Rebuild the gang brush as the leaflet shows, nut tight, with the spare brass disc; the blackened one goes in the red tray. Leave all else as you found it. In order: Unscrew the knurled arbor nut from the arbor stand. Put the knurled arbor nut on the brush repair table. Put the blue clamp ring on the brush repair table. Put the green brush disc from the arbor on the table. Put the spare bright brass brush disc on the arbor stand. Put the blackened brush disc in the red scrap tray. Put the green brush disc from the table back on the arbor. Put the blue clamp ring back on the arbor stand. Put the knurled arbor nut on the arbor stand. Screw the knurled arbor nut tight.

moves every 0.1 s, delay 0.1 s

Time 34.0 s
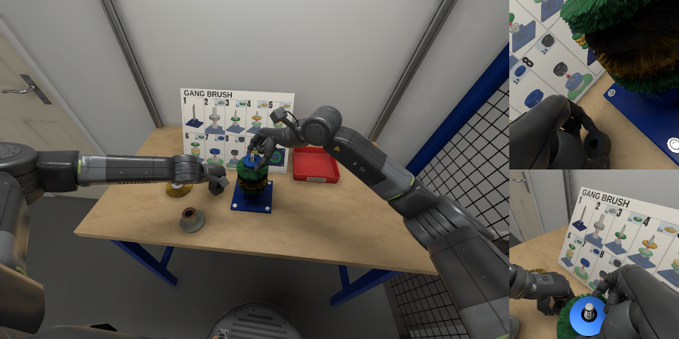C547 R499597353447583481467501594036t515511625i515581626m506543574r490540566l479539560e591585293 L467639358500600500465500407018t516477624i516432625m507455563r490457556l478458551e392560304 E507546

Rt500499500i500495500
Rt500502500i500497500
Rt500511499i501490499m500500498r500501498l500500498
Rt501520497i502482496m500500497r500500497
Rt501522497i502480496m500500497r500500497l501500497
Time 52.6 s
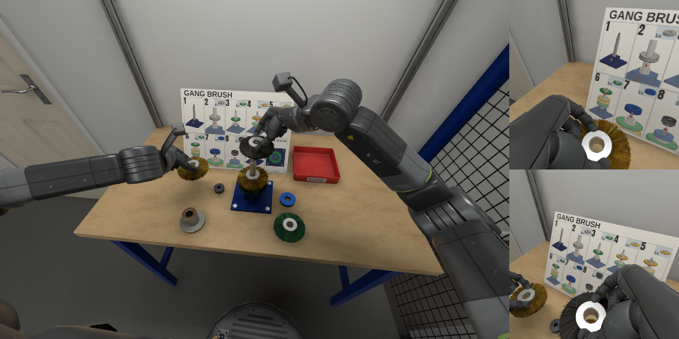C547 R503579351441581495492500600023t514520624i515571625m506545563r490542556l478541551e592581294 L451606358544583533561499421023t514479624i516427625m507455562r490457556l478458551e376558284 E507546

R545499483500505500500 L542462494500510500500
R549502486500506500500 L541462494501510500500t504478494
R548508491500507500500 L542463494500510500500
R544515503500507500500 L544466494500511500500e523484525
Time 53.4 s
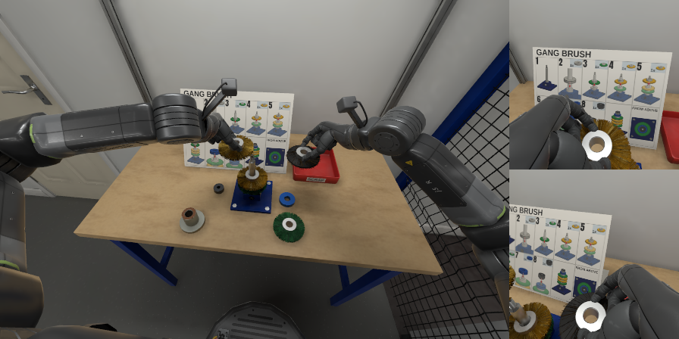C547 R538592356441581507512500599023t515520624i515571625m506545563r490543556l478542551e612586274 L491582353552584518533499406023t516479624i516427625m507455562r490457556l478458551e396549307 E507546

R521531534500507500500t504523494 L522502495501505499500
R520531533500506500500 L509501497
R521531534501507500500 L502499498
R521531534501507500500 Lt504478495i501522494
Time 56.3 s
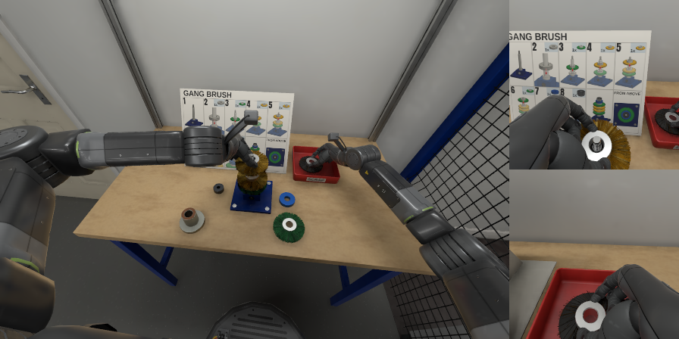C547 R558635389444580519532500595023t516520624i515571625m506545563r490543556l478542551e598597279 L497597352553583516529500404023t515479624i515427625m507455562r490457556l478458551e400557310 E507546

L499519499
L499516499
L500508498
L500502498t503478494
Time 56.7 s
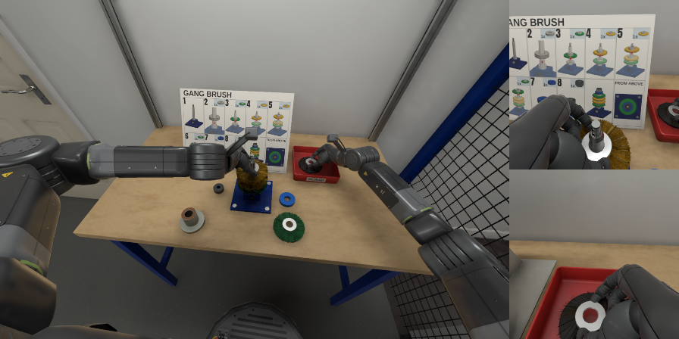C547 R558635389444580519532500595023t516520624i515571625m506545563r490543556l478542551e598597280 L497606352553583516529500404023t515479624i515427625m507455562r490457556l478458551e401562309 E507546

hold
L499499499
R500499499t502518497i502483496 L500500499t502483496i502517496
Rt501506499i501494499 L500499499t500494499i500506499
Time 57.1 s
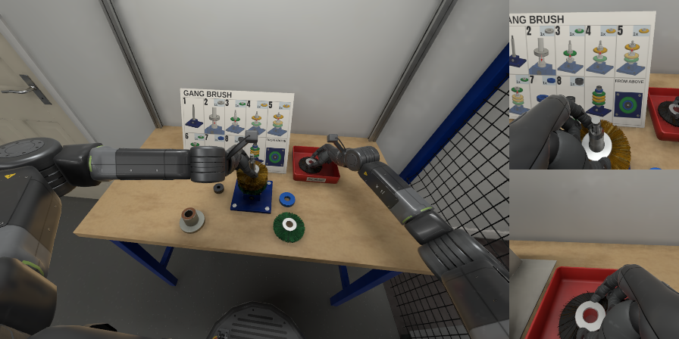C547 R558635389444580519532500595023t516520624i515571625m506545563r490543556l478542551e598597280 L497606352553583516529500404023t516479624i515427625m507455562r490457556l478458551e401562309 E507546

R500498499t500499500i500501500 Lt499500500i500499500
Rt500499500i500501500 L500498499t500501500i500499500
R500497499t500499500i500502500 Lt500502500i500499500
Rt500499500i500502500 L500497499t500502500i500498500
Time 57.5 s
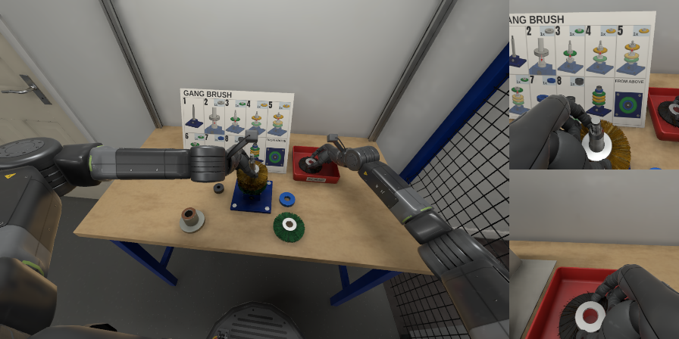C547 R558635389444580519532500595027t516517624i515573626m506545563r490543556l478542551e598597280 L497606352553583516529500404026t516481624i515425625m507455562r490457556l478458551e401562309 E507546

R500495499t500495500i500506500m500500502r500499501l500499501 L500495499t500503500i500497500
R500487499500499500500m500499506r500499502l501498504 L500487499500502502500
R500478498500498499500t500498500r500498506l500499503 L499479499500504504500t500502500i500499500m500501505r500502504l501502503e501482502
R498477494500497499500m500500506r500499504l501498505 L496475500500505505500m500502507r500501503l500501503
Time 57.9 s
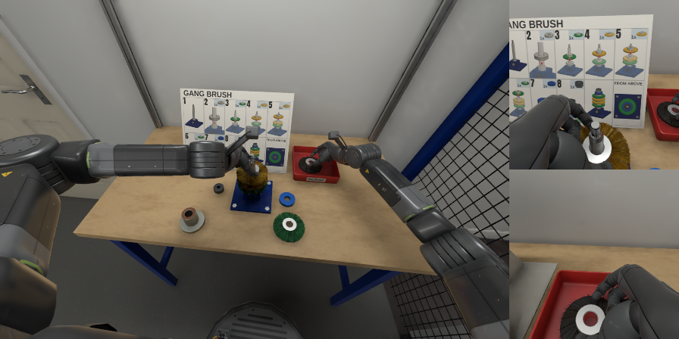C547 R558630389444581519531500595034t515513624i515579626m506544568r490541559l478541554e599595280 L497602352551585514526500403030t515484624i515422625m507455564r490458557l478458552e401559310 E507546

R495482488500496499500m500500506l500500503 L491476501500505506500m500501508r500502506l500501504
R490490477500496500500r500500502l500500503 L480478504500506507500m500500506r500501504l500501502
R485497467499496500500l500500502 L469481506500507507500m500500504l500500502
R481501456499495499500m500500501r500500502 L459480507500508508500m500500503r500500502l501502503
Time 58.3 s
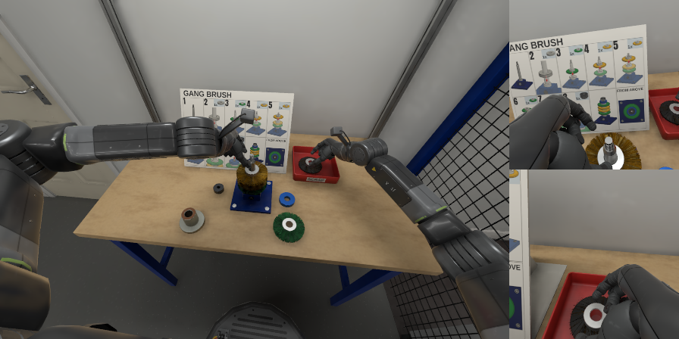C547 R555626382444581516527500596033t516513624i515580625m506544573r490541562l478540557e602594278 L491594353545589511519502402030t515485624i515422625m507456572r490460562l478460555e398553308 E507546

R477500450500493499500r500500502l501500501e516510473 L456481507500508509500r500500502l501501504
R476502447500493499500r500500502l501500501e514510472 L460487507500509510500r500500502
R477502448500493499500r500500502e513508474 L468496506500509510500r500500502
R477502449499493499500r500500502l500499501 L476508505500508509500r500500502
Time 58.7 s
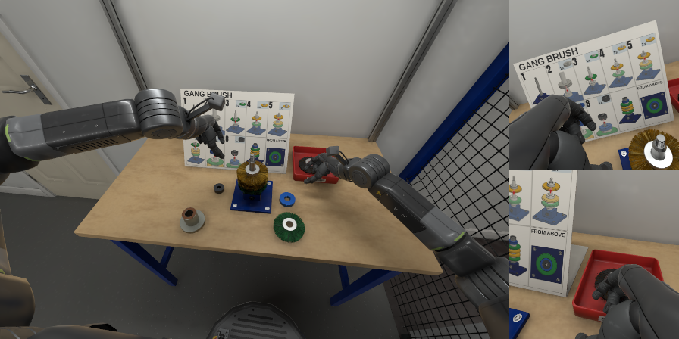C547 R546627362444582511518499598033t516513624i515580625m506544574r490541564l479540559e610598267 L474588357534594506506504400030t515485624i515422625m507456574r490460564l479461559e387548299 E507546

R477502448499493500500 L483519503500507509500
R477502448499493500500 L491523501500506507500
R477502449499493499500 L497522500500505506500e500503501
R478501450500493499500l501500500 L499528500500506506500e504504504
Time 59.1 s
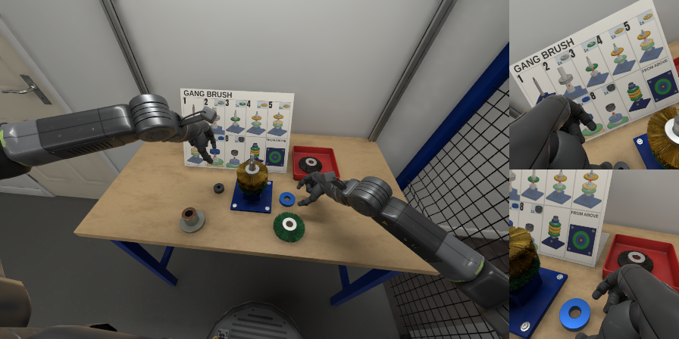C547 R536628340444583505509500600033t516513624i515580625m506544574r490541566l478539560e614600257 L467596358523597503495504400030t515485624i515422625m507456574r490460566l479461559e384550296 E507546

R481501456500494499500 L500534500500507507500
R485501466499496500500 L500543499500507508500
R489501477499497500500 L501548500500508509500
R495500488 L501548500500509509500
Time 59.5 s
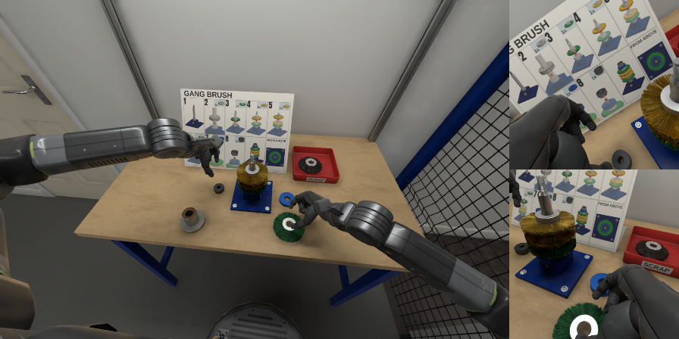C547 R528629322445584501501500600033t516513624i515580625m506544574r490541566l479539560e616602249 L466616358510599500483502402030t515485624i515422625m507456574r490460566l479461559e387555299 E507546

L501542500500508508500e512512510
L501532499500505507500
R500499500 L501521499501504505500
L501510499
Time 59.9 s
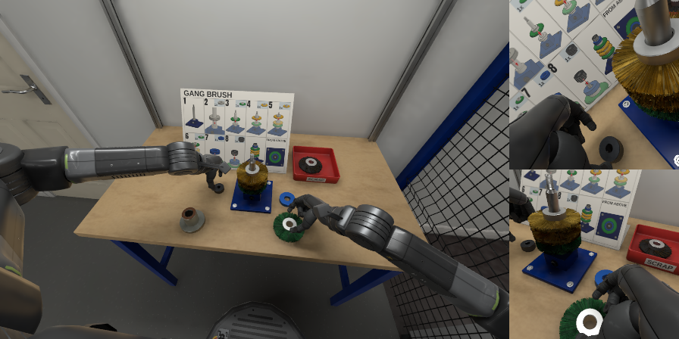C547 R527629321445584500501500600033t516513624i515580625m506544574r490541566l479539560e616602249 L466629358501600499475500403030t515485624i515422625m507456574r490460566l479461559e390559302 E507546

hold
hold
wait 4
R501500499
hold
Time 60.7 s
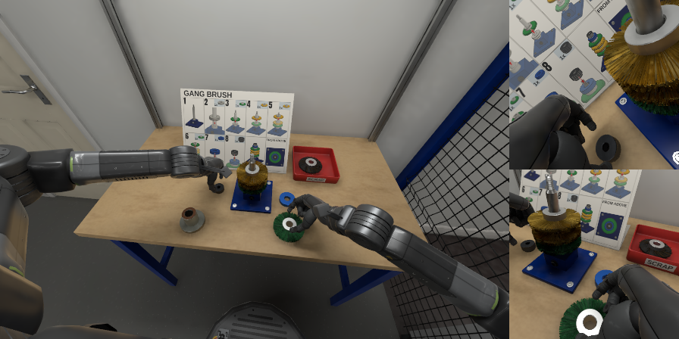C547 R527629321445584500501500600033t516513624i515580625m506544574r490541566l479539560e616602249 L466631358500600500473500404030t515485624i515422625m507456574r490460566l479461559e391560302 E507546

hold
R500499500
hold
R500504500
R499512500
R499518499
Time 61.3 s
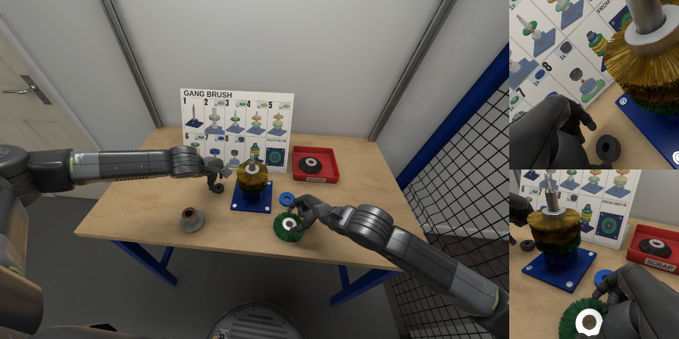C547 R528630321445584500501500600033t516513624i515580625m506544574r490541566l479539560e616602249 L466631358500600500473500404030t515485624i515422625m507456574r490460566l479461559e391560302 E507546

R500518500
R500513500
hold
hold
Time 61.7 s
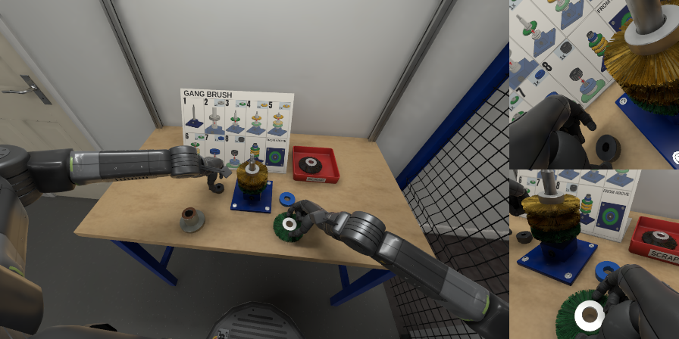C547 R527636321445584500500500600033t516513624i515579625m506544574r490541566l479539560e615604247 L466631358500600500473500404030t515485624i515422625m507456574r490460566l479461559e391560302 E507546

Rt499503500i500497500
Rt499505500i500495500
hold
Rt499505500i500495500
Rt499504500i500495500
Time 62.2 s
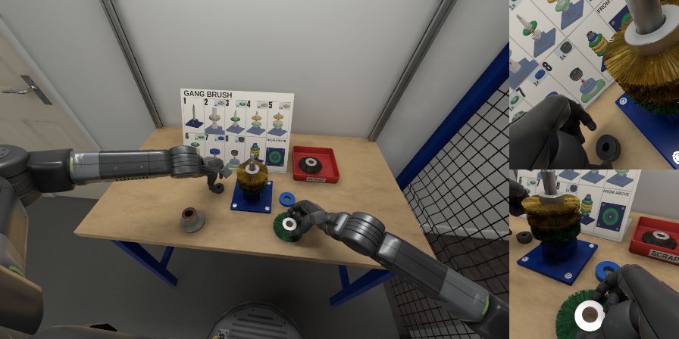C547 R527637322445584500501500600028t516517624i515576626m506544574r490541566l479539560e615605247 L466631358500600500473500404030t515485624i515422625m507456574r490460566l479461559e391560302 E507546

R500501499t499504500i500495500
Rt499500500i500497500
Rt500508498i501491498m500500499r500500499l500500499
Rt500517497i501483496m500500497r500500497l500500497
Rt501524494i503477493l501500497
Ri503478494m500500497r500500497
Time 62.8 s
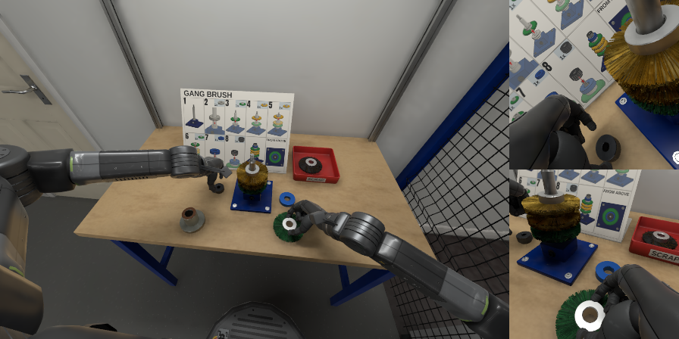C547 R527637322445584500501500600023t516519624i515572625m506544572r490541564l479539558e615605247 L466631358500600500473500404030t515485624i515422625m507456574r490460566l479461559e391560302 E507546

Rt501524494i503477494m500500497r500500497l501501497
Rm500500497
Rm500500497r500500497l500500498
Rm500500497r500501497l500500498
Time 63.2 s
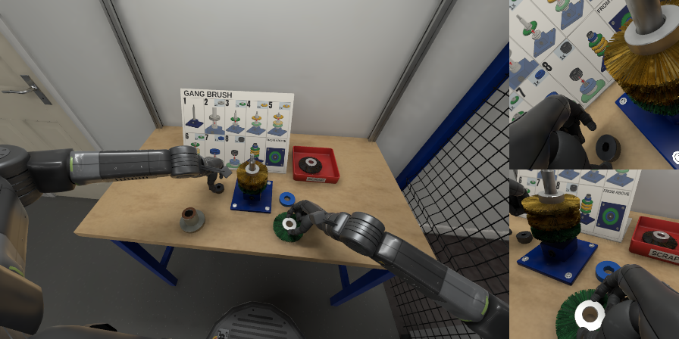C547 R527637321445584500501500600023t516520624i516572625m506544568r490540561l479540555e615605247 L466631358500600500473500404030t515485624i515422625m507456574r490460566l479461559e391560302 E507546

R500499499
R500491499m500500497r500501497l500501498
R500480499t501519496i502480495m500500497
R500465500501499500500t502517497i502482496m500501498r500501498
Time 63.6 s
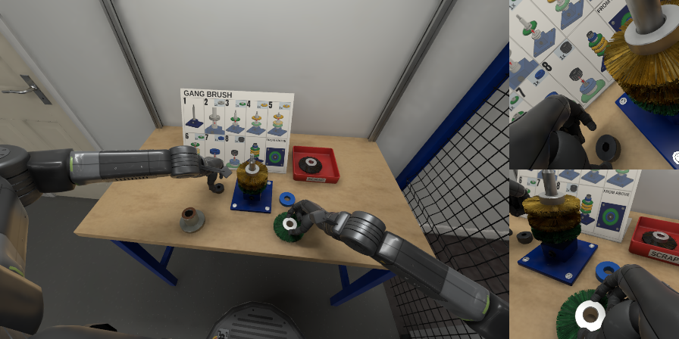C547 R527635321445584500501500600022t515520624i515572625m506544565r490541557l479540552e615604247 L466631358500600500473500404030t515485624i515422625m507456574r490460566l479461559e391560302 E507546

R500456500500498500500t502519496i502480495m500501499l500501499
R500450501500497500500t503522495i503478494m500501499r499501499
R498448502500497500500t503524494i503477493r499501499
R493448507500497500500
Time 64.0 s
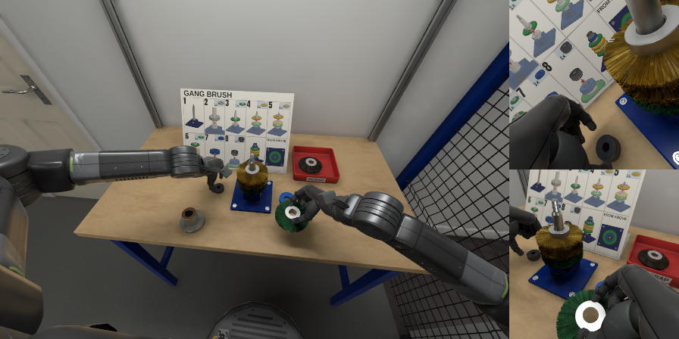C547 R527614322445584499497500600023t515520624i515572625m506545563r490543556l478541551e617597256 L466631358500600500473500404030t515485624i515422625m507456574r490460566l479461559e391560302 E507546

R488451512500497500500
R482455519500497500500
R477460524500497500500
R473465528
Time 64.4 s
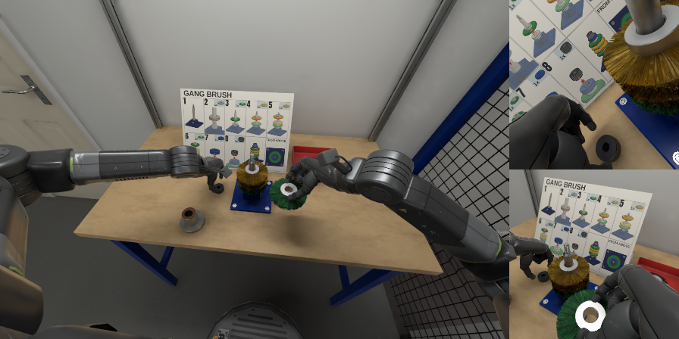C547 R521597328446584496494500600023t515520624i515572625m506545562r490543556l478542551e613592268 L466631358500600500473500404030t515485624i515422625m507456574r490460566l479461559e391560302 E507546

R472467530500498500500e467489541
R472470529500497500500
R471472529501497501500
R473483528
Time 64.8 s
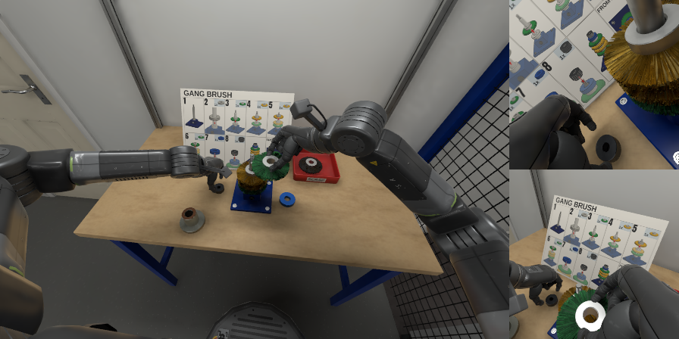C547 R509584341446584493489501599023t515520624i515572625m506545562r490543556l478542551e599586286 L467631358500600500473500404030t515485624i515422625m507456574r490460566l479461559e391560302 E507546

R475494527501499500500
R482502521501499500500t504523494
R488504514
R495503506
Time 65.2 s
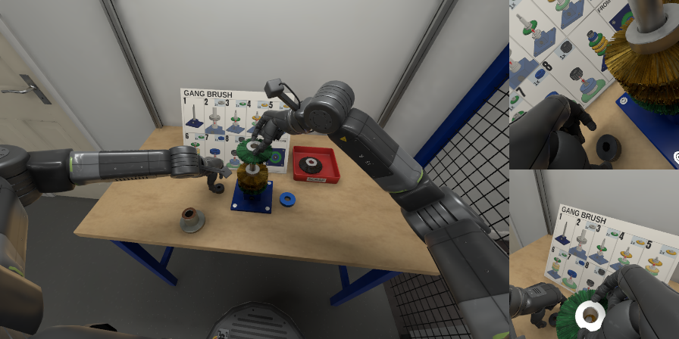C547 R499583352446584493487500599023t515520624i515572625m506545562r490543556l478542551e588582295 L467631358500600500473500404030t515485624i515422625m507456574r490460566l479461559e391560302 E507546

hold
R502499498500500500500
hold
L500499499
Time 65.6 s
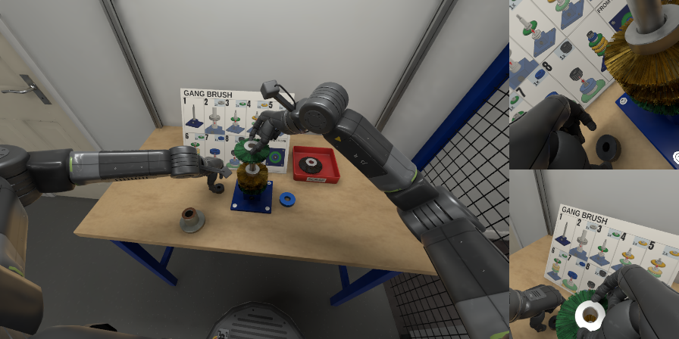C547 R498583352446584493487500599023t516520624i515572625m506545562r490543556l478542551e587582295 L467631358500600500473500404030t515485624i515422625m507456574r490460566l479461559e391560302 E507546

hold
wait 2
R502497498
hold
hold
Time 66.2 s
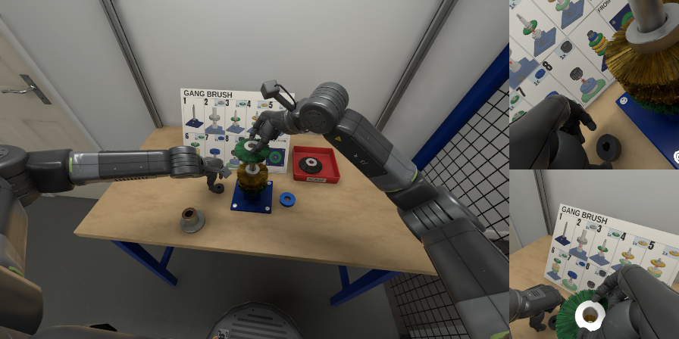C547 R499583352446584493487500599023t516520624i515572625m506545562r490543556l478542551e587582295 L466631358500600500473500404030t515485624i515422625m507456574r490460566l479461559e391560302 E507546

hold
R501507499
R501516500
R501521499
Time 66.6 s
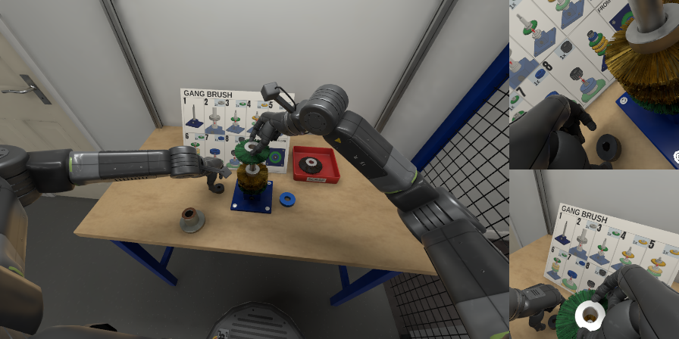C547 R499585352446584493487500599023t516520624i515572625m506545562r490543556l478542551e587583295 L466631358500600500473500404030t515485624i515422625m507456574r490460566l479461559e391560302 E507546

R501521499
R501521498
R501521499e500515492
R501518499
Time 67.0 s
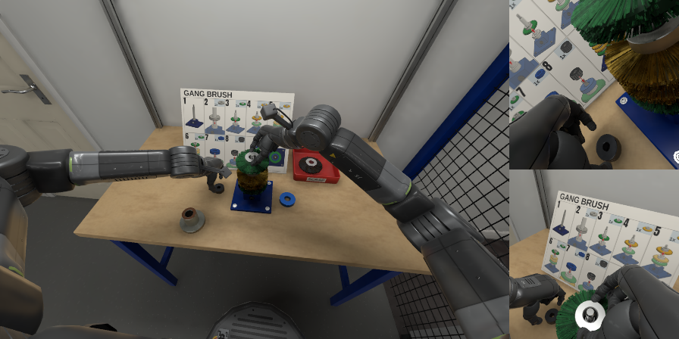C547 R499595352446584493487500599023t516520624i515572625m506545562r490543556l478542551e588588292 L466631358500600500473500404030t515485624i515422625m507456574r490460566l479461559e391560302 E507546

R501515499
R501508499
R501502499
hold
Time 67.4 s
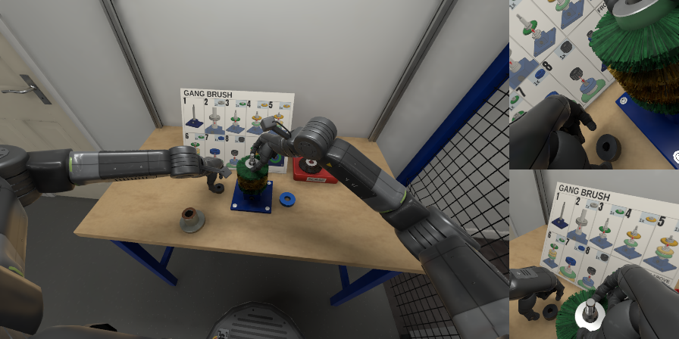C547 R498600353446584493487500599023t516520624i515571625m506545562r490543556l478542551e588592290 L466631358500600500473500404030t515485624i515422625m507456574r490460566l479461559e391560302 E507546

hold
Rt501512498i501489498
R501499499t499500500i500499500
R501498499t500499500i500501500
Rt500499500i500501500
Rt500499500i500502500
R501495498t500498500i500502500
R501486498500501500500t500492500i500509500m500499504r500499504l500500502
R501478499500502501500t500490500i500511500m500498507l500499503
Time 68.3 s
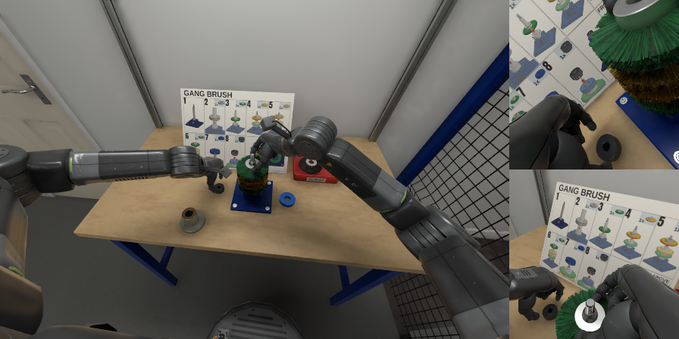C547 R499599352446584493487500599029t516516624i515575626m506545563r490543556l478542551e588591291 L466631358500600500473500404030t515485624i515422625m507456574r490460566l479461559e391560302 E507546

R503477498500502501500t499493500m500498507r500498507l501497504
R507482497500502500500m500500506l501498505
R516495496500502500500m500501505r500500503l500500503
R524509494500502500500r500500502l500501503
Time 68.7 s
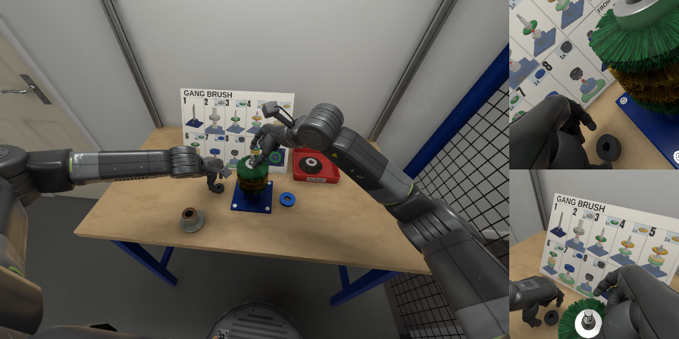C547 R500592352445584494490500600041t515508625i515585626m506543571r490540563l479539556e589587292 L466631358500600500473500404030t515485624i515422625m507456574r490460566l479461559e391560302 E507546

R534519492500503501500m500500502r500500502l500500502
R541524491500504501500e530515470
R544529490500505500500r500500501e530516465
R542533490500505500500r500500501l501500501
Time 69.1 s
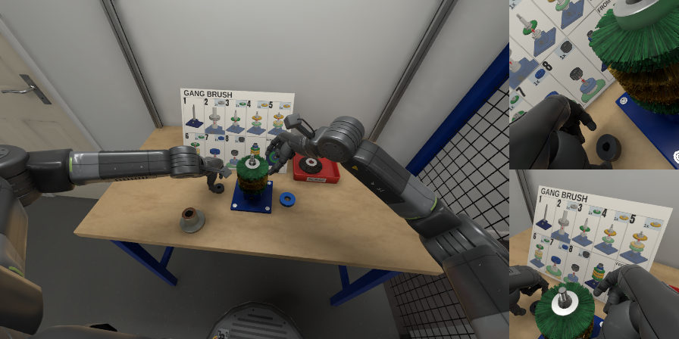C547 R513599350444583497495500600042t515507624i515586626m506544574r490540565l478539559e599592283 L466631358500600500473500404030t515485624i515422625m507456574r490460566l479461559e391560302 E507546

R534539492500505501500
R527546494500505501500
R515546496500505500500
R507544497500505500500
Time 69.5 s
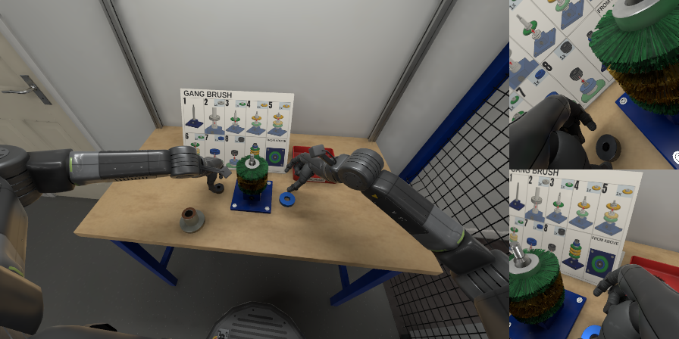C547 R529618347444583502503500600042t515507625i515586626m506544574r490541566l479539560e609600266 L466631358500600500473500404030t515485624i515422625m507456574r490460566l479461559e390560302 E507546

R502534498
R500523499500502500500
R500510500
hold
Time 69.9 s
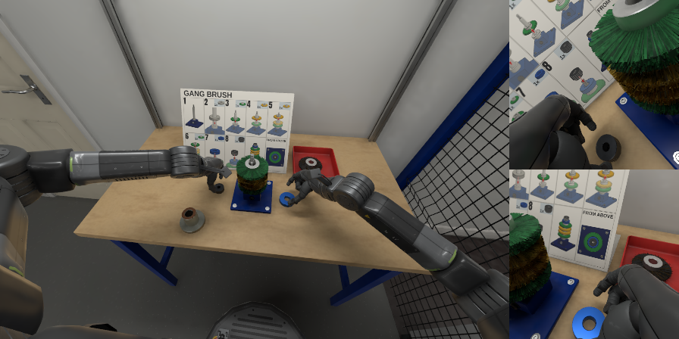C547 R530631347444583504507500600042t515507625i515586626m506544574r490541566l479539560e608603262 L466631358500600500473500404030t515485624i515422625m507456574r490460566l479461559e391560302 E507546

hold
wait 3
R499498499
hold
hold
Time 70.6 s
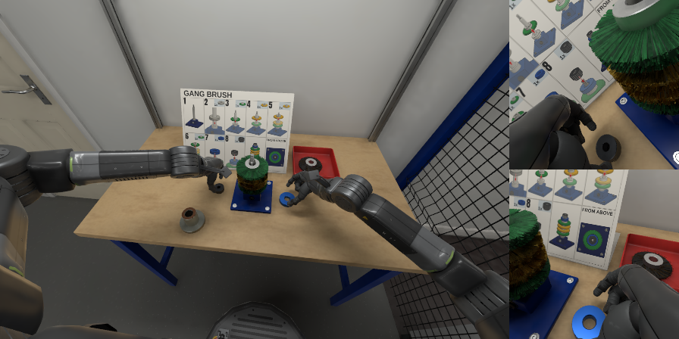C547 R529631347444583504508500600042t515507625i515586626m506544574r490541566l479539560e608604262 L466631358500600500473500404030t515485624i515422625m507456574r490460566l479461559e391560302 E507546

hold
R500508499 L500507499
R500517499 L501516499
R500520499 L501519499
R500516499 L500515500
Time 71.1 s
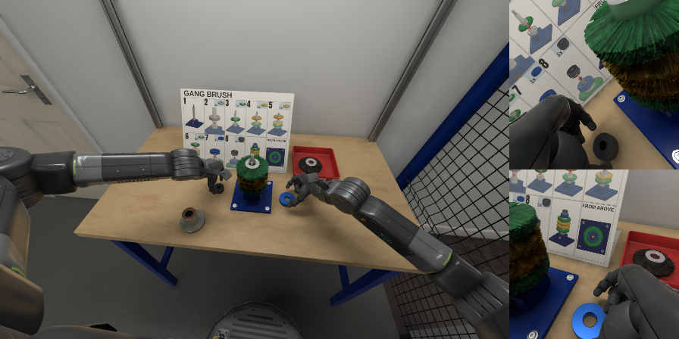C547 R529636347444583504508500600042t515507625i515586626m506544574r490541566l479539560e607605261 L467636358500600500473500404030t515485624i515422625m507456574r490460566l479461559e392563303 E507546

R500509498 L500509499
hold
R500499499
hold
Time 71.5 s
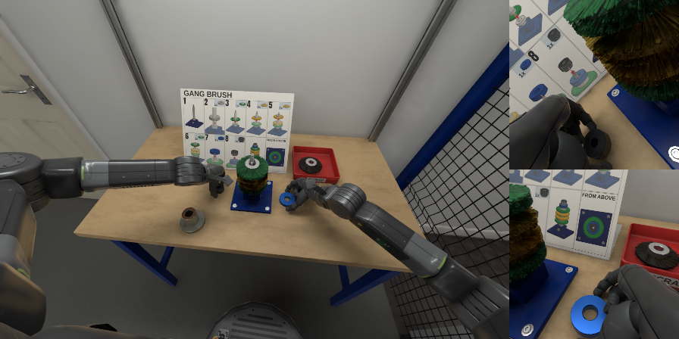C547 R529640347444583504508500600042t515508625i515586626m506544574r490541566l479539560e607606260 L466639358500600500473500404030t515485624i515422625m507456574r490460566l479461559e392564303 E507546

Rt500502500i500498500 Lt500497500i500502500
Rt500504500i500496500 Lt500495500i500505500
Ri500496500
Rt500504500i500496500 Lt500496500i500504500
Rt500504500i500495500 Lt500496500i500504500
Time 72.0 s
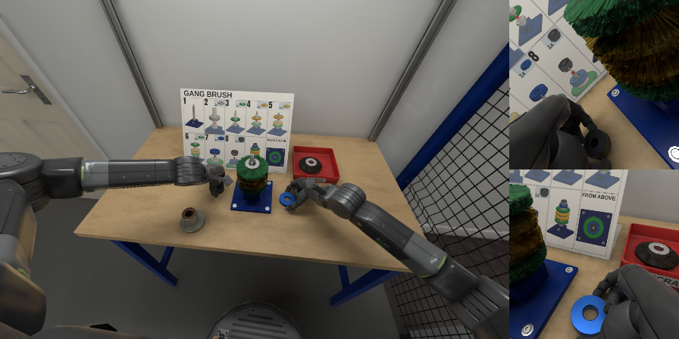C547 R529640347444583504508500600038t515510625i515582626m506544574r490541566l479539560e607606261 L467639358500600500473500404024t516481624i515426625m507456574r490460566l479461559e392564303 E507546

Ri500495500 Li500504500
Rt500503500i500495500 Lt500496500i500499500
Rt500503500 Lt499498500i500503500
Rt500512498i501488498m500500497r500500498l500500498 Lt500490498i501511498m500500498r500500498l500500498
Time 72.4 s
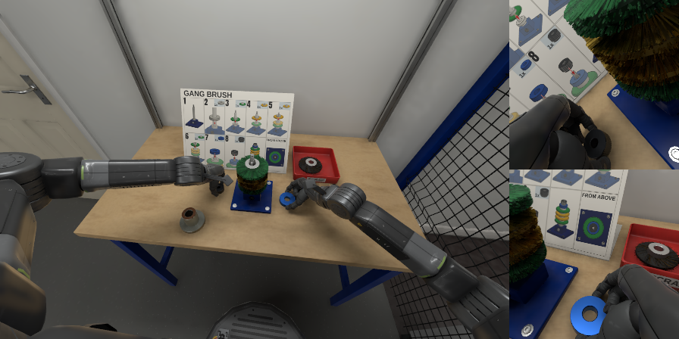C547 R529640347444583504508500600033t515513625i515579626m506544574r490541566l479539560e607606260 L466639358500600500473500404020t516477625i515428625m507456574r490460566l479461559e392564303 E507546

Rt501520497i502480496r500500497 Lt501482495i502519495m500500497r500500497
Rt501521497i502479496m500500497r500500497l501500497 Lt502480494i503521494m500500497l501500497
Rt501524496i502478496m500500497r500500497 Lt502479494i503521494m500500497r500500497
Rm500500497r500500497l501501497 Lm500500497r500500497l501499498
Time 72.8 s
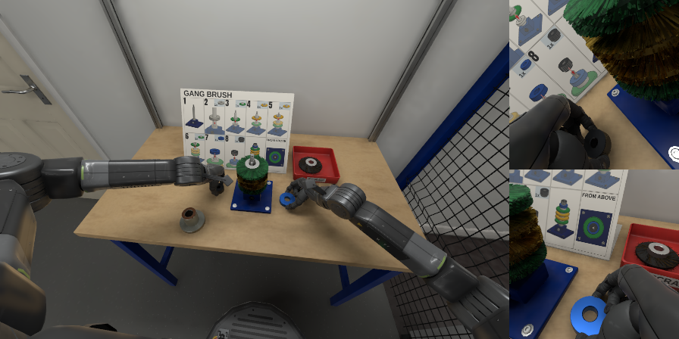C547 R529640347444583504508500600031t515514624i515577625m506544571r490540563l479539557e607606260 L466639358500600500473500404017t516475624i516430625m507456571r490460563l479461557e392565303 E507546

Rm500500497r500500497 Lm500500497r500500497l500500498
Ri503478495m500500497r500500497l500500498 Lm500500497r500500497l500500498
Rm500500497r500501497l500500498
Lm500500497r500499497l500499498
Rt501523496m500500497r500501498l500501498
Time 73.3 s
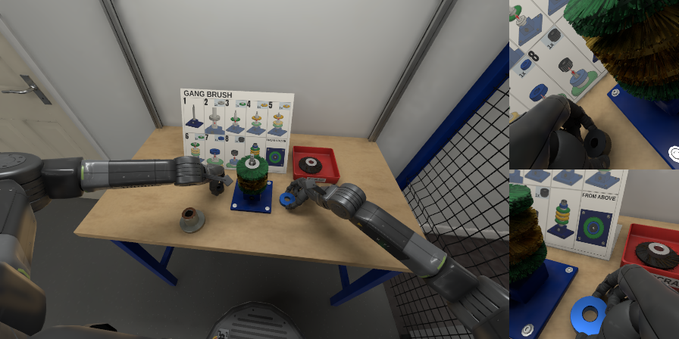C547 R529640347444583504508500600031t515514624i515577625m506544566r490541559l479540554e607606260 L466639358500600500473500404017t516475624i516430625m507456567r491460559l479461554e392565303 E507546

L501498499m500500497l500499498
R501500499 Lm500499498r499499499
Rm500501499r500501499l500501499
hold
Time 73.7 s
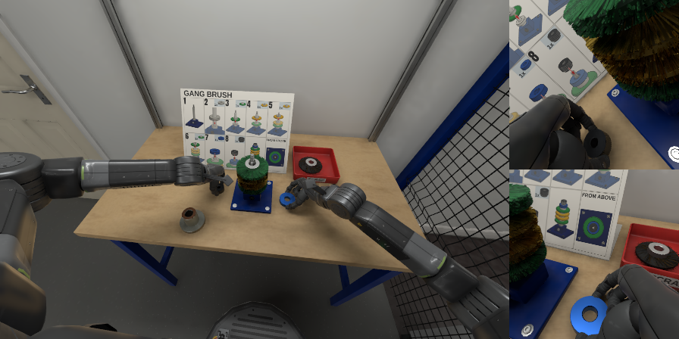C547 R529640347444583504508500600031t515514625i515577625m507544563r490541557l478541552e607606260 L467639358500600500473500404017t516475624i516430625m507456563r490459557l479459552e392565303 E507546

Lr500499499l500499499
R500494499
R500484499
R500471500501499501500
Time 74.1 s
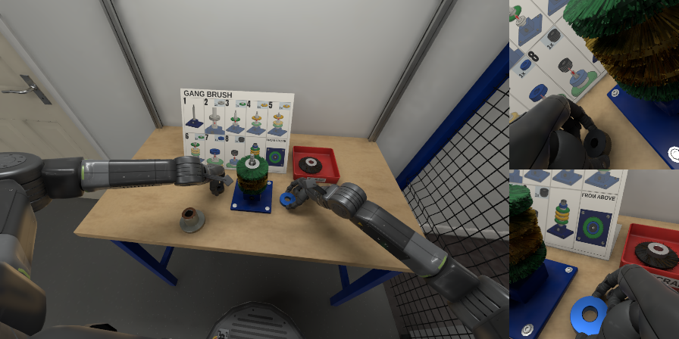C547 R529639346444583504508501600031t515514625i515577625m506545563r490542556l478542551e607606261 L467639358500600500473500404017t516475624i516430625m507455563r490458556l478458551e392564303 E507546

R500460500500497500500
R499452499500496500500e506484514
R499447499500495500500e505482515
R496448500500495500500
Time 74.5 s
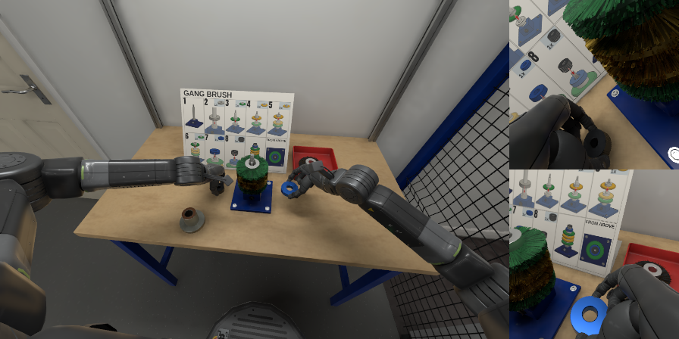C547 R529621346444583502504500600031t515514625i515577625m506545563r490542556l478542551e609600265 L467639358500600500473500404017t516475624i516430625m507455563r490458556l478458551e392564303 E507546

R491448502500495500500
R486454502500496500500
R484462502500497500500
R483470502500497500500
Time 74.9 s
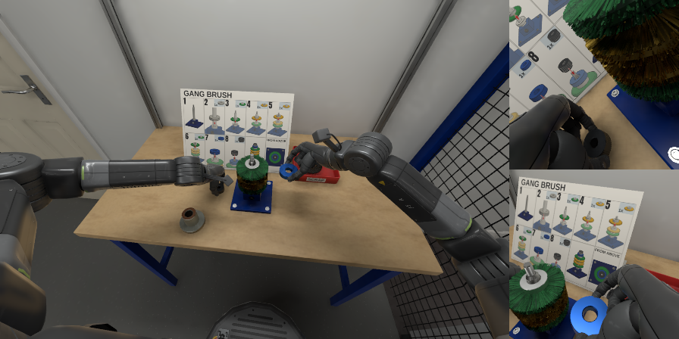C547 R525601347444583499498500600031t515514625i515577625m506545563r490542556l478542551e608593274 L467639358500600500473500404017t516475624i516430625m507455563r490458556l478458551e392565302 E507546

R484476502500497500500
R480480502500497501500
R472478504500497501500
R465479506500496500500
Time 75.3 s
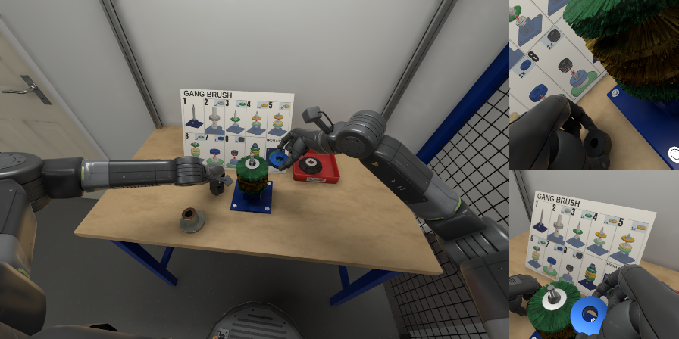C547 R516592349443582496493500600031t515514625i515577625m506545563r490542556l478542551e603588282 L467639358500600500473500404017t516475624i516430625m507455563r490458556l478458551e392565302 E507546

R461484507500496500500
R465491505500497500500
R474495503501498500500e478500513
R485498502 L501498499
